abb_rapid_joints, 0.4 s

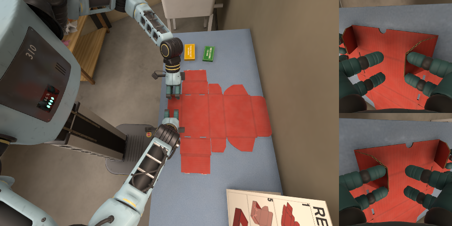R joints 87 29 -121 99 99 -31 -30, 420 3 49, -1 50 -87, -1 86 50, 24, tips 19 -20 107, 19 20 107, -19 20 107, -19 -19 107. L joints 52 56 -78 105 87 -55 -49, 421 128 52, 0 -50 -87, 0 87 -50, 30, tips 19 22 109, 19 -23 109, -19 -23 109, -19 22 108. Torso joints 791. Base. Camera 495 -213 682, -13 38 -91, 99 6 -12
T_ROB_R: MoveAbsJ [87.0,28.7,-120.8,98.8,98.8,-30.9,-30.2], vmax, fine, tool0;
T_ROB_R: g_MoveTo 24.0;
T_ROB_R: Set_thumb [18.6,-20.1,107.5];
T_ROB_R: Set_index [18.6,20.2,107.4];
T_ROB_R: Set_middle [-18.6,20.2,107.4];
T_ROB_R: Set_ring [-18.6,-19.5,106.9];
T_ROB_L: MoveAbsJ [52.0,55.8,-78.0,105.3,86.9,-54.9,-48.9], vmax, fine, tool0;
T_ROB_L: g_MoveTo 29.5;
T_ROB_L: Set_thumb [18.6,22.5,108.5];
T_ROB_L: Set_index [18.6,-23.2,108.9];
T_ROB_L: Set_middle [-18.6,-23.3,108.9];
T_ROB_L: Set_ring [-18.6,21.7,108.1];
Set_torso [790.8];
Set_base [0.0,0.0,0.0];

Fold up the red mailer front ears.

T_ROB_R: MoveAbsJ [87.8,31.9,-119.7,101.4,99.4,-31.1,-31.9], vmax, fine, tool0;
T_ROB_R: g_MoveTo 31.8;
T_ROB_R: Set_thumb [18.6,-24.6,109.1];
T_ROB_R: Set_index [18.6,23.9,109.2];
T_ROB_R: Set_middle [-18.6,23.9,109.2];
T_ROB_R: Set_ring [-18.6,-24.4,108.8];
T_ROB_L: MoveAbsJ [53.4,58.2,-78.2,106.8,89.7,-54.3,-50.6], vmax, fine, tool0;
T_ROB_L: g_MoveTo 32.9;
T_ROB_L: Set_thumb [18.6,25.2,109.3];
T_ROB_L: Set_index [18.6,-24.0,109.2];
T_ROB_L: Set_middle [-18.6,-24.0,109.2];
T_ROB_L: Set_ring [-18.6,24.6,109.6];
Set_torso [791.8];
Set_base [0.2,0.1,0.0];
